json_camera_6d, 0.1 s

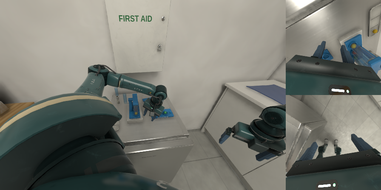R 396 220 391, 5 77 63, 84 31 -45, 110. L 38 138 609, -23 71 66, -83 -50 25, 50. Base. Head 51 36. Camera 1410, 0 -81 -58
{"right": {"position": [0.396, 0.220, 0.391], "rotation": [0.547, -0.549, 0.632, 0.835, 0.315, -0.451], "gripper": 0.110}, "left": {"position": [0.038, 0.138, 0.609], "rotation": [-0.510, 0.487, -0.709, -0.828, -0.502, 0.251], "gripper": 0.050}, "base": [0.000, 0.000, 0.000], "head": [0.890, 0.620]}

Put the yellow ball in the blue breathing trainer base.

{"right": {"position": [0.396, 0.219, 0.391], "rotation": [0.547, -0.550, 0.631, 0.835, 0.314, -0.451], "gripper": 0.110}, "left": {"position": [-0.013, 0.148, 0.592], "rotation": [-0.294, 0.633, -0.716, -0.921, -0.388, 0.036], "gripper": 0.050}, "base": [0.000, 0.000, 0.000], "head": [0.890, 0.620]}
